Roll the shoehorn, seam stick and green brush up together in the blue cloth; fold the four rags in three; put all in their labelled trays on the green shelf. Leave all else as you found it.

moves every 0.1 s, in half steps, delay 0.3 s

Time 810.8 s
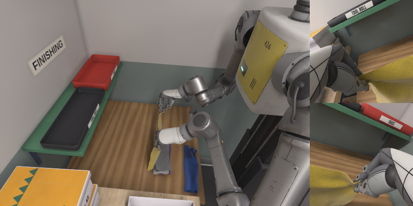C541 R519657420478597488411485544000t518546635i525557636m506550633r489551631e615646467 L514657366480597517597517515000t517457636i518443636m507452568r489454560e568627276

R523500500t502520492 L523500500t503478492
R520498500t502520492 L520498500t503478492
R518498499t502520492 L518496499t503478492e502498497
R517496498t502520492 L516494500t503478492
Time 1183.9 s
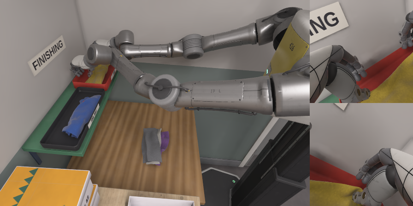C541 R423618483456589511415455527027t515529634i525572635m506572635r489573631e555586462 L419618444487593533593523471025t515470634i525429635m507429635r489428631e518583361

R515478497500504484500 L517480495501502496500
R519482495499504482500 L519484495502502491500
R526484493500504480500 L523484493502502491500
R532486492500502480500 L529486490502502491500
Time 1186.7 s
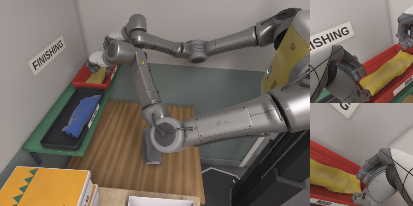C541 R451604471480596518411474537031t515527634i525574636m507574635r489575631e563596469 L447605430488591539591526467030t515472634i525426635m507426635r489426631e520601334

R550500463503504505500t500499500i500501500m500501500 L554500461501502506500t500501500r500499500
R545508462502500501500t500499500i500501500m500501500r500501500 L551506461497498500500t500501500m500499500
R541516461498494496500t500499500 L551514461497494495500t500501500i500499500m500499500r500499500
R540532463496490492500t500499500i500501500m500501500r500501500e518522496 L551528461495490491500t500501500
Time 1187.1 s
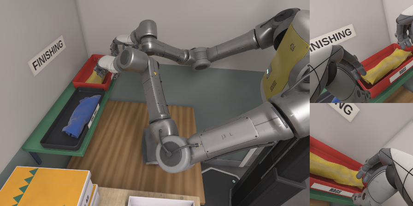C541 R461604463475595521414468539033t515527634i525575636m507575635r488576632e569605468 L457605421483590540588532466033t515474634i525424635m507425635r489424631e525608324

R538544461496490489500t500499500r500501500e521526496 L552540460495490491500t500502500i500499500m500499500r500499500
R538556461496490489500t500499500i500501500m500501500e526530493 L553552458493490492500m500499500r500499500
R538564459495490491500t500498500r500501500e528528499 L553562458492490491500i500499500m500499500r500499500
R537572460496490492500e533528503 L551570458492490491500m500499500
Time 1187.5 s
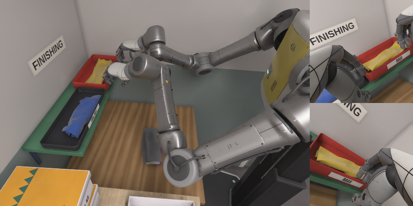C541 R469609455477595519411471536035t514526634i525576636m507576635r488577632e574612467 L467609413484591538591528470035t514475634i525423635m507424635r489423631e530614317

R534580463496490492500i500501500m500501500r500501500e534532496 L548574462493490492500t500501500i500499500m500499500r500499500
R530582465495490491500e534532489 L546576465493490492500i500499500m500499500
R529580467495490491500t500499500i500501500m500501500r500501500e531530489 L543578468495490491500t500501500i500499500m500499500r500499500
R526576470495490493500e530526491 L538574469495490491500t500501500i500499500r500499500
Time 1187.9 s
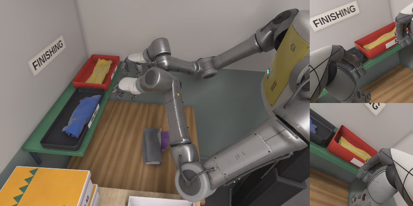C541 R477624447482597515407478530037t514524634i525577636m507577635r488578632e580618466 L478623404487594533594522475038t514476634i525422635m507422635r489422631e539622310

R524574473495490493500e529524492 L534570473493490492500
R523570477495490491500e522516495 L530566478493490489500
R522566479493488489500 L526564480493490487500
R518564481493488489500 L522562482493490487500
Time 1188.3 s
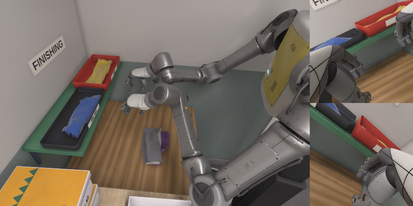C541 R482641440486598511404484524039t514523634i525578636m507578635r488579632e588625464 L486639397490595528597516482040t514477634i525421635m507421635r489421632e550629305

R518564481493488489500 L524564483493492487500e521512496
R518564481493488489500 L524562483494492488500e518510496
R519564482493488489500 L523564480494490488500e521510499
R519564482493490489500e503498510 L521562483494490488500
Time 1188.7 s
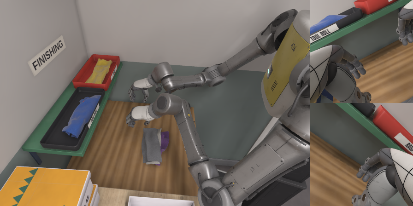C541 R486655435493600506402493516039t514523634i525578636m507578635r488579632e592629463 L491653393497597523599506488040t514477634i525421635m507421635r489420632e557633304

R516566482493490487500e495490519 L521564483493492487500
R514566486491488488500e493492515 L518566486493492487500
R513564487493488489500 L517566488493490487500
R513566487493488489500 L517566488494490488500
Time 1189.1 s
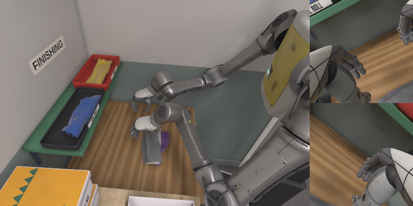C541 R490668431500600501400500509039t514523634i525578636m507578635r488579632e595630463 L495665389503598520600498494040t514477634i525421635m507421635r489420632e562636303

R511566486493488489500 L514566488494492488500
R509566489493488489500 L510568490494492488500
R507566491493488489500 L509568492493490487500
R508568493493490489500 L507570495494490488500e497502523
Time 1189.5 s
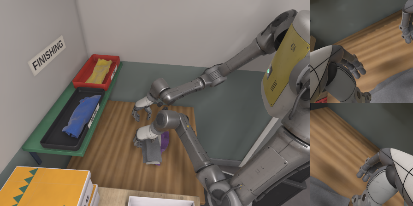C541 R493684428511599497401511499039t514523634i525578636m507578635r488579632e594630464 L499681386513598515599487502040t514477634i525421635m507421635r489420632e566638304

R505562497493490489500 L504564498494492488500
R504538498 L503540500
L501512498498498499500
hold
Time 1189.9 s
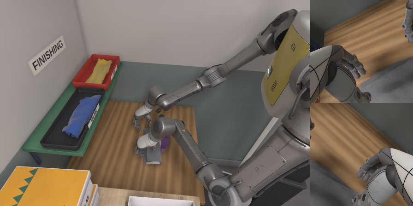C541 R494699426520598493402519490039t514523634i525578636m507578635r488579632e592629461 L501696384522597512597477509040t514477634i525421635m507421635r489420632e568639308

R503496500
hold
L502498501
R499500502 L500498503
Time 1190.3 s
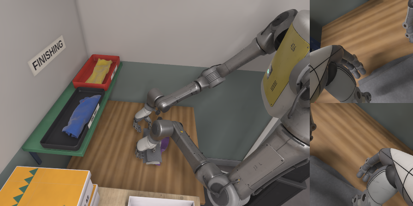C541 R494702425521597492403520488039t514523634i525578636m507578635r488579632e590628460 L501700384524597511596475511040t514477634i525421635m507421635r489420632e568640310

R499500502 L498498503
L498498503
R502498501
hold
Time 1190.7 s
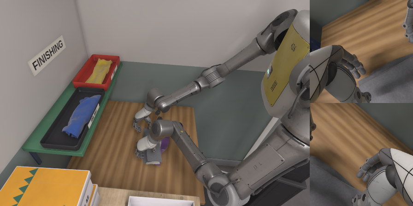C541 R494702425521597492403520488039t514523634i525578636m507578635r488579632e590628459 L501700385523597511596475511040t514477634i525421635m507421635r489420632e568640310

hold
R503508500500500503500 L503510500
R503520500t500501500r500499500 L500522500
R503524500500498503500 L500528500
R503520500501498506500i500499500m500499500 L500524500t500499500r500501500
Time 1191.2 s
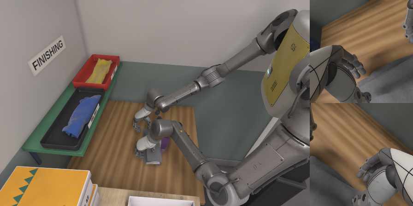C541 R494702425521597492403520488039t514523634i525578636m507578635r488579632e590628459 L500700385523597511596475511040t514477634i525421635m507421635r489420632e567639311

R504518498501500506500 L503520500i500501500
R506516499501500506500 L503516500500500500500
R506512499501500506500 L503512500
R504506501t500502500i500498500m500498500r500498500 L500508500t500499500i500501500m500502500r500502500
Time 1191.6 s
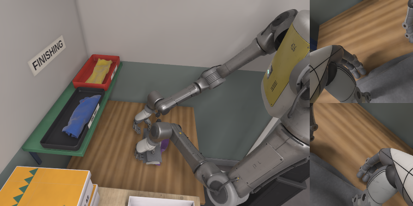C541 R494707426519598493402518487038t514524634i525578636m507578635r488578632e590629458 L500705385524597511596475511040t514477634i525421635m507421635r489420632e568640312

R503502500t500504500m500499500 L502504501501500498500t500498500i500501500m500501500r500504500
R502500501501500498500t501509498i499495499m500498499r500496500 L503500500t500493499i499504500m500502500r500505500
R504498501501500496500t500502500i500497500m500497500 Lt500498500i500503500m500502500r500502500
Rt500501500m500499500r500496500 L504498498500500497500t500498500i500501500m500501500r500502500
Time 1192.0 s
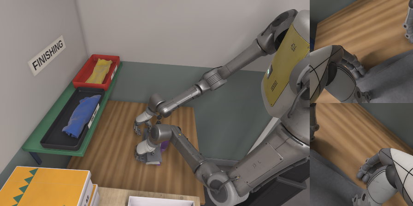C541 R494710425516599493402515487036t514524634i525577636m507577635r488578632e592630457 L500708385524596511596475511038t514476634i525422635m507422635r489422632e568640313

R507498501500500497500t500505499i500497499m500498500 L506498499t500494499i500504499m500503499r500503500
R507498501501500496500t500501500i500498500m500498500r500497500 L506496502t500499500i500503500m500503500
R507498501501500496500t500502500i500497500m500495500 L507498501501500498500t500498500i500503500m500504500
R507498501501500496500t499499500i500501500m499500500r500497500 L507498501500500497500i500499500m500499500r500502500
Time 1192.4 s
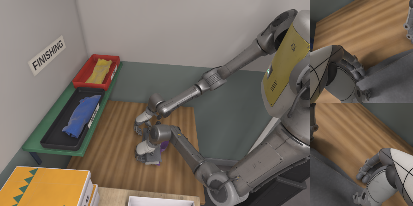C541 R494710425517598493402516487028t515530634i525573635m507574635r488574632e591630456 L500708385525596512596474511032t515473634i525425635m507424635r489426631e568640313

R507498501501500496500t500506499i500497499m500499499r500497500 L507496501t500493499i500503500m500501500r500503500
R507496501t500500501i500498500m500498500 L509496502t500500501i500502500m500503500r500501500
Rt500501501m500496501 L507498501501500498500t500500501
R504498501i500498501 Lt500499500i500501500m500501500r500502500
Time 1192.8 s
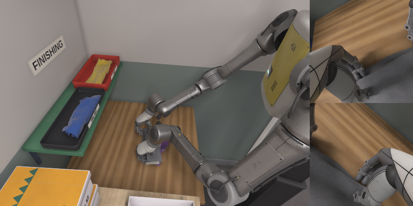C541 R496710426520598494403520488023t516532634i525570635m506571635r488570632e591630457 L502708385527596512595472511026t515470634i525428635m507427635r489429631e568640313

Rt500506499i500498500m500499500r500497500 Lt501490497i500506498m500502499r500504500
Rt500501500i500499500m500499500r500500499 Lt501484495i499509498m500504499
Rr500501500 Lt501487496m500503499
Lt500493498r500501500
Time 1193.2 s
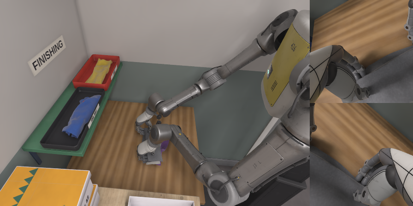C541 R496710426522597494403521488019t516533634i525568635m506568636r489568632e591630457 L503708385528595512595471510022t516468634i525430635m507430635r489431631e569640313

Lt499500501i500501500r500502500
Rt500499500 Lt498504502i500499501m500500501
Lt498505502i501498501r500502500
Lt498505502r500502500
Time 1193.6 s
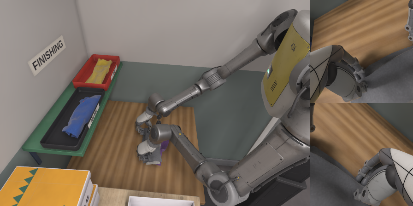C541 R496710426522597494403521488016t516535634i525567635m506567636r488568631e591630457 L502708385528595512595471510002t518454630i524438633m507433634r489434632e568640313

Lr500502500
Lt499503501
Lr500501500
hold
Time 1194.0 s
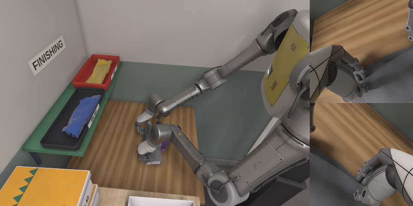C541 R496710426522597494403521488017t516534634i525567635m506567636r488568632e591630457 L502708385528595512595471510007t517458632i524437634m507433635r489436632e568640313

Lt499502500
Li500499501
Rt500501500m500499499r500499500
R504498501t500503499i500499499m500498499r500496500 L503498500499500502500i500499500r500499500
R507498501499500504500t500501500i500500501m500499500r500499500 L503500500498500503500t500502501i500499500r500497500
R507498501499500507500t500501500i500500501r500498500 L504500501499500504500m500501501r500495500
R507500501501500508500t500506498i500497499m500499499r500497500 L504500501498500506500m500500501r500497500
R506500499501500508500t501514496i499492497m500496498r500495500 L504500501498500506500t500499500i500501500r500500499
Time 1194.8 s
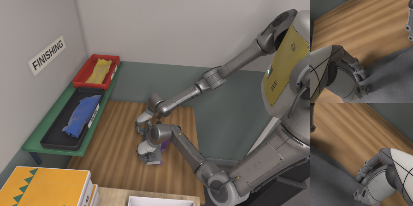C541 R496710426522597494403521488016t516535634i525566635m506566635r488567632e591630457 L502708385528595512595471511013t516463633i525435635m507433635r489438632e569640313

R506500499501500508500t501516495i499491497m500495498 L503500500499500504500t500499500m500502500r500502500
R503500500499500507500t500511496 L503500500499500504500t500498500r500503500
R503500500499500507500t500507498 L503500500499500504500t500494498i499503499m500503499r500504500
Rt500507498r500499500 Lt500499500i500502500m500503499r500501500
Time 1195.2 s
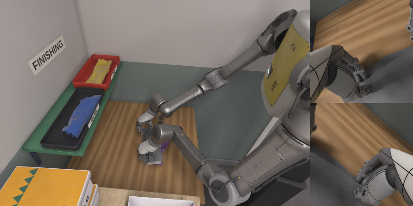C541 R497710426517598494402516488010t517539633i525564635m506565635r489564632e594632458 L503708385525596510596474511014t516464634i525434635m507433636r489434632e570641313

Rt500507497i499495498m500497499 L502500501t500498500i500501500m500501500r500502500
R503500500501500498500t500507497m500496499r500499500 L502500501500500497500t500493498i500503499m500502499r500502500
R503500500501500496500t500507497 Lt501486495i499507497m500504498r500503500
Rt500508497 L500498500500500497500t501486495i499508497m500505498
